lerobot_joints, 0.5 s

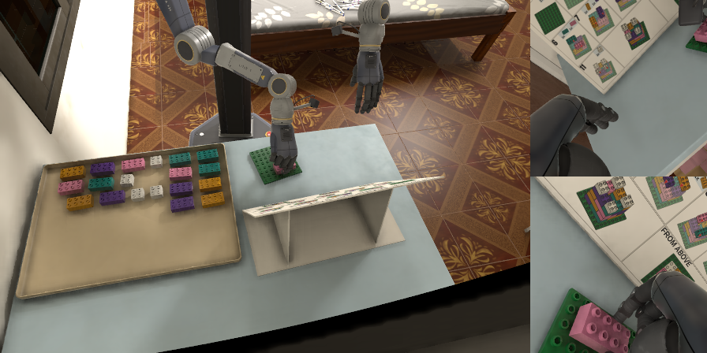R joints -46 40 -15 46 -28 -64 50, 495 174 27, 9 -18 -98, 97 25 5, 16, tips 12 26 124, 16 69 125, 6 44 63, -10 43 55, -22 42 51. L joints 106 101 -136 117 35 -11 51, 303 411 132, 0 0 -100, -100 0 0, 96, tips 15 12 123, 21 -106 124, 4 -106 125, -12 -107 122, -28 -104 102. Torso joints 610. Base. Camera 1063 81 836, -55 4 -84, 2 100 4
{"right_j1.pos": -45.9, "right_j2.pos": 39.7, "right_j3.pos": -15.3, "right_j4.pos": 45.7, "right_j5.pos": -27.6, "right_j6.pos": -64.2, "right_j7.pos": 49.6, "right_grip.pos": 17, "right_thumb_x.pos": 11.7, "right_thumb_y.pos": 25.9, "right_thumb_z.pos": 124.1, "right_index_x.pos": 16.5, "right_index_y.pos": 69.1, "right_index_z.pos": 125.3, "right_middle_x.pos": 6.2, "right_middle_y.pos": 44.5, "right_middle_z.pos": 63.0, "right_ring_x.pos": -10.5, "right_ring_y.pos": 43.4, "right_ring_z.pos": 55.5, "right_little_x.pos": -22.1, "right_little_y.pos": 42.0, "right_little_z.pos": 50.6, "left_j1.pos": 106.2, "left_j2.pos": 101.1, "left_j3.pos": -136.1, "left_j4.pos": 117.4, "left_j5.pos": 34.9, "left_j6.pos": -10.8, "left_j7.pos": 51.3, "left_grip.pos": 100, "left_thumb_x.pos": 15.0, "left_thumb_y.pos": 12.2, "left_thumb_z.pos": 123.0, "left_index_x.pos": 21.1, "left_index_y.pos": -106.0, "left_index_z.pos": 124.1, "left_middle_x.pos": 3.8, "left_middle_y.pos": -106.3, "left_middle_z.pos": 125.3, "left_ring_x.pos": -12.5, "left_ring_y.pos": -106.9, "left_ring_z.pos": 121.5, "left_little_x.pos": -28.1, "left_little_y.pos": -104.4, "left_little_z.pos": 102.2, "t1.pos": 610.1, "forward.pos": 0.0, "left.pos": 0.0, "turn_left.pos": 0.0}

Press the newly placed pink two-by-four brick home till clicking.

{"right_j1.pos": -45.9, "right_j2.pos": 39.4, "right_j3.pos": -15.4, "right_j4.pos": 45.8, "right_j5.pos": -27.6, "right_j6.pos": -64.1, "right_j7.pos": 49.5, "right_grip.pos": 22, "right_thumb_x.pos": 11.7, "right_thumb_y.pos": 22.9, "right_thumb_z.pos": 124.1, "right_index_x.pos": 16.5, "right_index_y.pos": 70.9, "right_index_z.pos": 125.3, "right_middle_x.pos": 6.2, "right_middle_y.pos": 44.5, "right_middle_z.pos": 62.9, "right_ring_x.pos": -10.7, "right_ring_y.pos": 43.7, "right_ring_z.pos": 55.4, "right_little_x.pos": -21.7, "right_little_y.pos": 42.0, "right_little_z.pos": 50.5, "left_j1.pos": 106.3, "left_j2.pos": 101.1, "left_j3.pos": -136.1, "left_j4.pos": 117.4, "left_j5.pos": 34.8, "left_j6.pos": -10.8, "left_j7.pos": 51.3, "left_grip.pos": 100, "left_thumb_x.pos": 15.0, "left_thumb_y.pos": 12.0, "left_thumb_z.pos": 123.1, "left_index_x.pos": 21.1, "left_index_y.pos": -105.7, "left_index_z.pos": 124.2, "left_middle_x.pos": 3.8, "left_middle_y.pos": -106.2, "left_middle_z.pos": 125.4, "left_ring_x.pos": -12.6, "left_ring_y.pos": -106.9, "left_ring_z.pos": 121.5, "left_little_x.pos": -28.2, "left_little_y.pos": -104.4, "left_little_z.pos": 102.2, "t1.pos": 610.1, "forward.pos": -0.1, "left.pos": -0.3, "turn_left.pos": 0.0}
